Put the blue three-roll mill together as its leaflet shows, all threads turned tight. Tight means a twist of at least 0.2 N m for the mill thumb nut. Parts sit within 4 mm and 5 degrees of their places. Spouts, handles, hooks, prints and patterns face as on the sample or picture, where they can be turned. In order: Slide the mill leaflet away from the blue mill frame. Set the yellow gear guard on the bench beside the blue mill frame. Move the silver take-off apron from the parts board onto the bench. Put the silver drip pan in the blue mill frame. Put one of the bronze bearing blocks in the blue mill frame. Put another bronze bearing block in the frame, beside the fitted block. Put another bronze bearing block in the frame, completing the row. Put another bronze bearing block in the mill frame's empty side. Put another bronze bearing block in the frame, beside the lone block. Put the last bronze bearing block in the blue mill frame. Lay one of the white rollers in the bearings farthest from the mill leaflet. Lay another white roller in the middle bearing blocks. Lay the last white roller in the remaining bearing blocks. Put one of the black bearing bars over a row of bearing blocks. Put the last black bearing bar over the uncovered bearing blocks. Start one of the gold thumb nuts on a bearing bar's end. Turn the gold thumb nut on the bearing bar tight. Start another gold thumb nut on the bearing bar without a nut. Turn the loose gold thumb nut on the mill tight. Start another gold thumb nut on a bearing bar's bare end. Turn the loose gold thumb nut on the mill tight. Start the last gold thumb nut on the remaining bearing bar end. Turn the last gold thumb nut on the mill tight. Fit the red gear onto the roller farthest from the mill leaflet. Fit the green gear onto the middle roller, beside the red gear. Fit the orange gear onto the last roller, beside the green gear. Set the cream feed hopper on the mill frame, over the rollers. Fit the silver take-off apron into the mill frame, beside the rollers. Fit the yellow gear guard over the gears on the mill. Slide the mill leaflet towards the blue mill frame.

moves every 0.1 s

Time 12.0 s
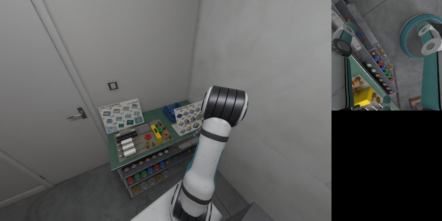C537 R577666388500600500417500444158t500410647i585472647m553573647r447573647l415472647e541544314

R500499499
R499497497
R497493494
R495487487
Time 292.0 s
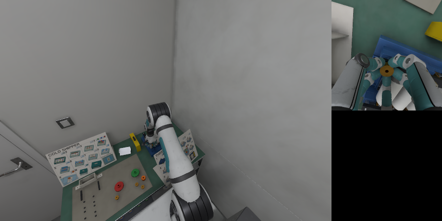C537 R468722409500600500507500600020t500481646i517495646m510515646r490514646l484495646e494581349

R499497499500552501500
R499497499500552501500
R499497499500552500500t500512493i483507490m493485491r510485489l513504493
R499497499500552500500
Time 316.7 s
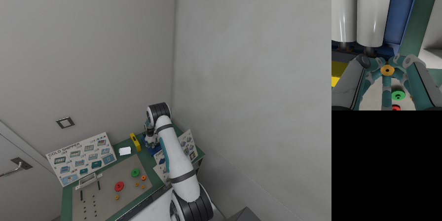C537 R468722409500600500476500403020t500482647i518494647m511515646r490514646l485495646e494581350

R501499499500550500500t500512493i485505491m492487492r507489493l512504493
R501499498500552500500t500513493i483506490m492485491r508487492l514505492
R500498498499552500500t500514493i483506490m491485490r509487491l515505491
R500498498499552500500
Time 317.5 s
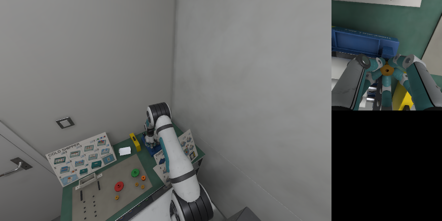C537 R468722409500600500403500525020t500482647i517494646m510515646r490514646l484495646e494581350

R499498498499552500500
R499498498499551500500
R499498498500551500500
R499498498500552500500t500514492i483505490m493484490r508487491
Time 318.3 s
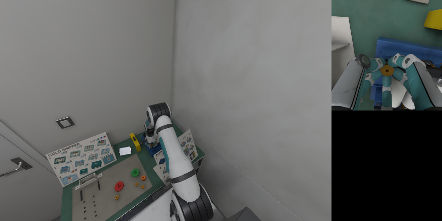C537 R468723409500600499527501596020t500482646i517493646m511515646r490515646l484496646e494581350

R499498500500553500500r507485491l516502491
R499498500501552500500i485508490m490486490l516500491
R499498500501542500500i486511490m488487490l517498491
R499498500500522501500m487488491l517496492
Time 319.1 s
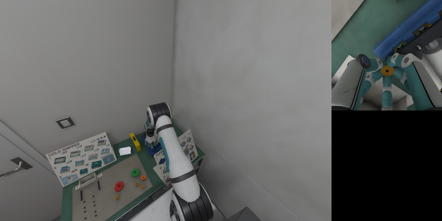C537 R468723409500600499588501548019t500483646i516491646m513513646r491515645l484498645e494581350

hold
Rt500507496i492506495m491494495r503491495l510498495
Rt500501500i499500500m500499500r501499500l501500500
Rt500499500i500499500m501500500r501501500l500501500
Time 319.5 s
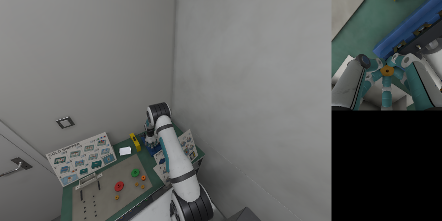C537 R468723409500600500588500548020t500483646i516491646m513514646r490515646l483498646e494581350

Ri501500500r500501500l500499500
Rt500499499m500500499l500499499
Ri501500499m500501499r500500499l499498499
Rt500496499i504499499m502504499r498503499l496497499
Rt500494500i507500500m503507500r495505499l494495500
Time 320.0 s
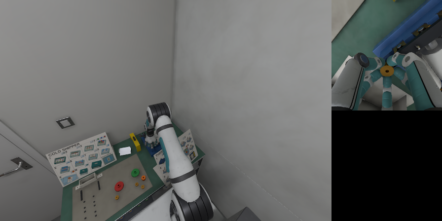C537 R468722409500600500588500548025t500481646i518490645m514515646r489518646l480498645e494581350

Rt500494501i506501501m502505501r495506500l494494501
Rt500496501m500503501r497503501l496496501
Ri502501501r499500501
hold
hold
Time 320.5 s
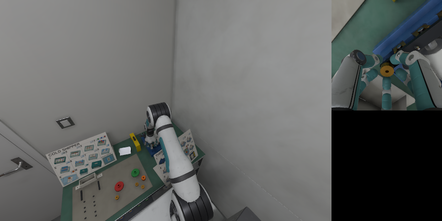C537 R468722409500600500588500548036t500474646i524491647m516520646r485521646l475492646e494581350

hold
Rt500503500i497502500m498498500r501498500l502500500
Rt500506500i495502500m496495500r503496500l505501500
Rt500509500i495502500m494493500r505493500l508502500
Rt500505500i495502500m497496500r504495500l509503500
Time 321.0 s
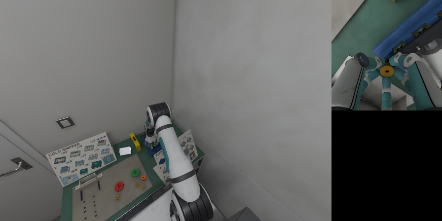C537 R468722409500600500588500548024t500481647i520493647m512516647r487517647l480493646e494581350

Rt500505500i495502500m497496500r503496500l504501500
Rt500501500i499501500m499498499r501499500l501500500
Rt500505498i493502496m494493496r505494496l506502496
Rt500508495i488504493m491488492r508489493l512504493
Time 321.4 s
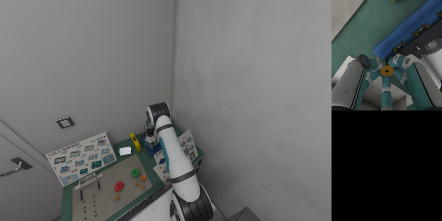C537 R468722409500600500588500548021t500483647i517494647m511515647r488516647l482494646e494581350

Rt500508495i488504493r508489493l512504493
hold
hold
R501498499500508500500
R501498499500516500500
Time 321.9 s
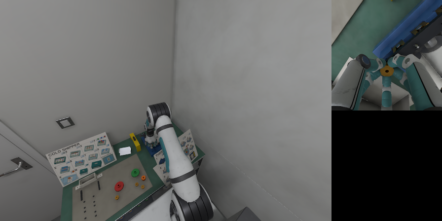C537 R468723409500600500592500540020t500484646i517493646m512514647r489515646l482495646e494581350

R501498499500518500500
R500498499500518500500t500508496i489506493m489490492r506489493l512503494
R500498500500518500500t500509495i487507492m486490491r506486492l514502493
R501498500500518500500t500511494i486508491m484489490r506484491l515501492
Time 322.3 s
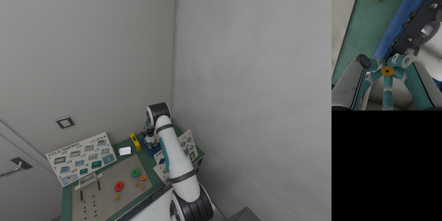C537 R468723409500600500599500514020t500484646i516492646m514512646r492517646l483496645e494581350

R501498500500518500500i486509491m482489489r505483490l516501492
R501498500500519500500i486510491l515500492
R501498499500519500500i487511491m481490489r504482490
R501498499500519500500
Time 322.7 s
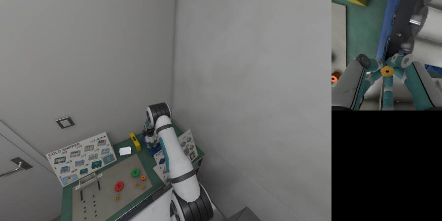C537 R468723409500600500599500486020t500483646i515492645m515511646r493517646l483497645e494581350

R501498499500519500500m480491489r503481490l516498492
R501498498500518500500i490512492m479493489r502480490
R501498498500518500500r501479490l518496491
R501498498500519500500i492513493m478495490r500479490l519495491
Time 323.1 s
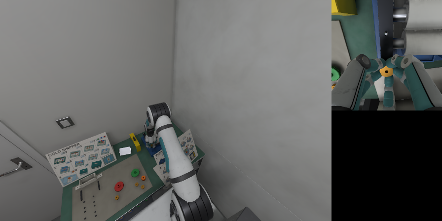C537 R468723410500600500592500460019t500484646i514492645m514510646r493518646l482497646e494581350

R500498497500519500500m478496490r500478490l518494491
R500498497500519500500i493514494r499478490l519493491
R500498497500520500500
R500498497500520500500t501512493i493515493l519492490
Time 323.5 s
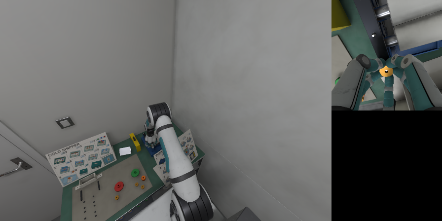C537 R468723409500600500577500436019t500483646i514492645m512512646r494517646l482497646e494581350

R499498498500519500500
R499498498500518500500
R499498498500512500500
hold
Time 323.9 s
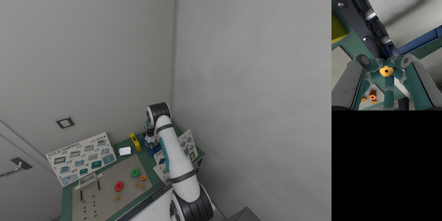C537 R468723409500600500563500423019t500483646i514491645m511513646r495518645l482497645e494581350

hold
Rt501509495i492509494m489491493r501484492l514498493
Rt500503498i498504498m495498498r500495498l505498498
Rt500499500i501500500m500501500r499500500l500499500
Rr498500500l499499500
Rt500499500i501501500m499501500r498500500l499499500
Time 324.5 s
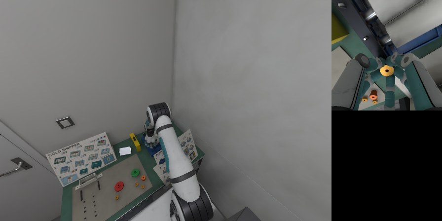C537 R468722409500600500563500422023t500482646i516489645m513514647r496520646l481497646e494581350

Ri501501500m499501499r498500500l499499500
Rt500497500i503501500m500502499r497501500l497499500
Rt500493500i508501500m502507499r493504500l494497500
Ri509502500m502508499r491503500
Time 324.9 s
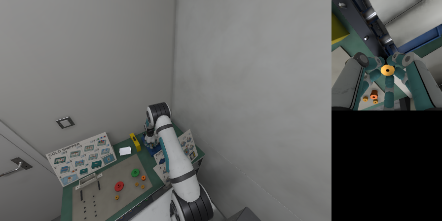C537 R468722409500600500562500422028t500479646i519490646m514517646r492521646l478496646e494581350

Rm502506500r493501501l497497501
Ri503501501m501502501
Rt500499500l499498501
Rr499499500
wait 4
R501500499
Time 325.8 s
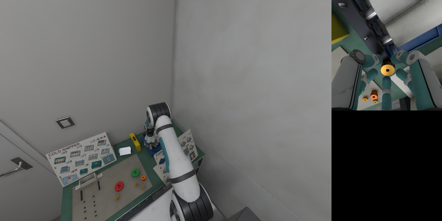C537 R468722409500600500562500422037t500474646i525492647m516522647r484521646l475492647e494581350

hold
hold
hold
R501497500
R501494499t500499500i501500500
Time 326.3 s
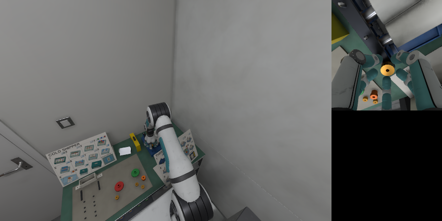C537 R468722409500600500562500422037t500474646i525492647m516522647r484521646l475492647e494581350

R500489496500499500500
R497485492500496500500
R491484485500492500500
R487486478500488500500
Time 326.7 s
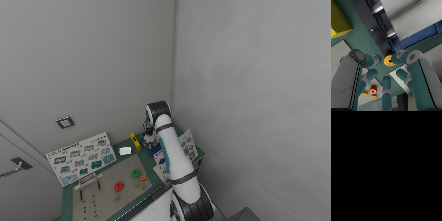C537 R466717406500600500567500426038t500473646i526491647m516522647r484521646l475492647e493576346

R483490471500484500500
R481493467499482499500
R480494466499482499500
R480494467500482500500
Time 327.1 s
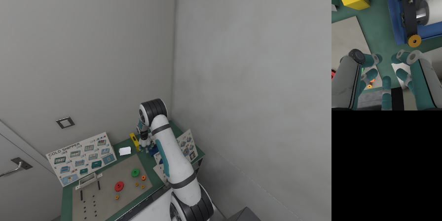C537 R458713392501600500584499446038t500473646i526491647m516522647r484521646l475492647e489570339

R480495467500482500500
R480497466500481499500
R480498466499481499500
R480499466499482500500
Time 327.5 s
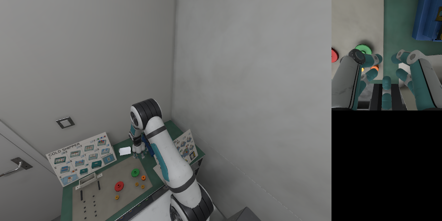C537 R448712377502600500596498473038t500473646i526491647m516522647r484521646l475492647e483566332

R481499467499482500500
R481499466499482500500
R480499466499482500500
R481499466499482500500
